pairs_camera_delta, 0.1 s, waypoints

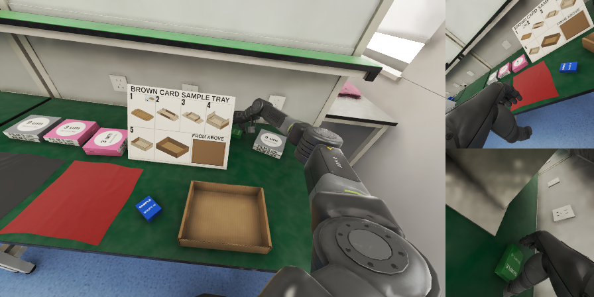R 67 -99 883, 2 44 90, -95 -27 16, 96, tips 15 -8 124, 21 102 125, 4 102 126, -13 102 122, -28 100 105. L -412 191 258, -12 67 74, 18 74 -64, 59, tips 15 -10 124, 21 -84 125, 4 -84 125, -13 -84 121, -28 -87 109. Base. Head -40 35. Camera 547, 10 -73 -67

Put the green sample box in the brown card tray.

R: position x=-1 y=+8 z=+8 rotation rx=+0.2 ry=+0.1 rz=+0.1 grip=-1 thumb thumb_x=+0 thumb_y=+1 thumb_z=+0 middle middle_x=+0 middle_y=+0 middle_z=+0 ring ring_x=+0 ring_y=+0 ring_z=+0 little little_x=+0 little_y=+0 little_z=+0 | L: position x=+0 y=+0 z=-1 rotation rx=+0.1 ry=+0.1 rz=-0.1 grip=+1 thumb thumb_x=+0 thumb_y=+0 thumb_z=+0 index index_x=+0 index_y=+1 index_z=+0 middle middle_x=+0 middle_y=+0 middle_z=+0 ring ring_x=+0 ring_y=+0 ring_z=+0 little little_x=+0 little_y=+1 little_z=+0 | base forward=+0 left=+0 turn_left=+0.0 | head pan=+0.5 tilt=+0.2
